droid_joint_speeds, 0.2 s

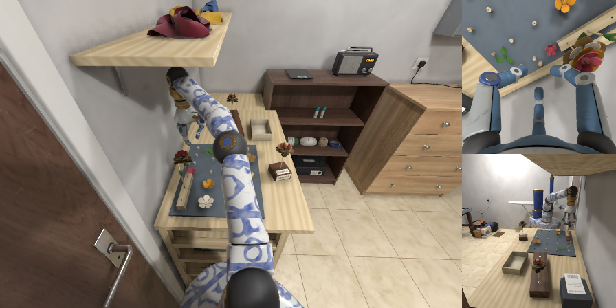R joints -143 -62 -99 39 -67 107 -76, 625 -175 1040, -1 -3 -100, 20 98 -3, 43, tips 0 -30 147, 25 15 147, -25 15 146. Torso joints 470. Base. Camera 6 98 1504, 60 -48 -65, -62 -78 0

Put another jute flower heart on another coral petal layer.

[-0.02, -0.13, 0.01, 0.01, -0.10, -0.11, -0.75, 0.70, 0.000, 0.000, 0.000, 0.000, 0.000, 0.000, 0.000, 0.000, 0.000, 0.000, 0.000, 0.000, 0.00]
